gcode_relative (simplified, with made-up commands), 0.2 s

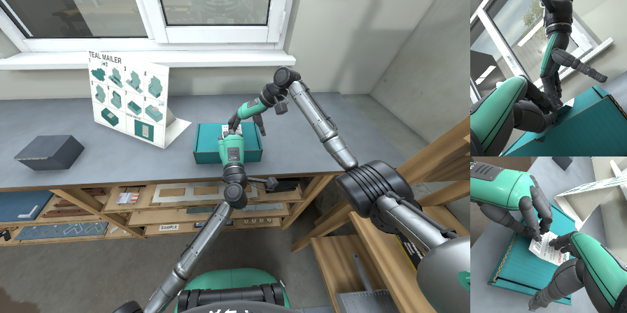R 596 -83 866, 4 -5 -100, 17 98 -5, 96, tips 15 -12 123, 21 106 124, 4 107 125, -12 107 122, -27 102 104. L 552 -31 869, 85 3 -53, -53 0 -85, 1, tips 15 -35 125, 20 -50 125, 3 -53 126, -12 -53 121, -27 -51 109. Base. Head -4 40. Camera 153 -5 1256, 64 -5 -76, -6 -100 1

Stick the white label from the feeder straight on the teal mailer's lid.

T2 G91 G1 X0.0 Y0.0 Z0.0 A0.0 B0.0 C0.0 S17.5
T2 M100 (thumb) 0.0 6.4 -0.4
T2 M100 (index) -0.2 -7.1 -0.2
T2 M100 (middle) 0.0 -6.9 -0.5
T2 M100 (ring) 0.0 -7.0 -0.1
T2 M100 (little) 0.1 -7.8 0.0
